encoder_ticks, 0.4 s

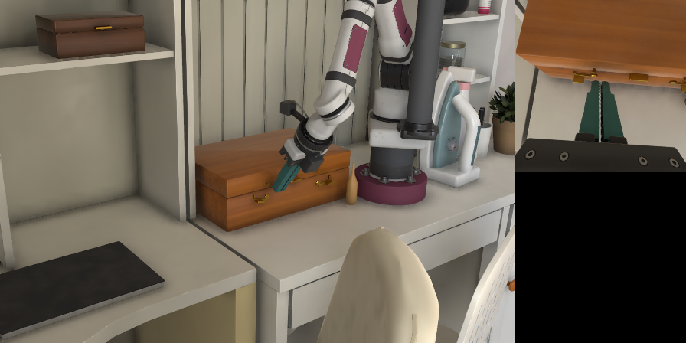R joints -68 36 115 -59 63 -50, 235 235 90, 42 -41 -81, -71 -70 -1, 2. Camera 111 1428 564, 13 -93 -35, -99 -15 2
1272,2452,3361,1375,2760,1478,2

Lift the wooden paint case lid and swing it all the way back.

1236,2362,3482,1400,2741,1521,52
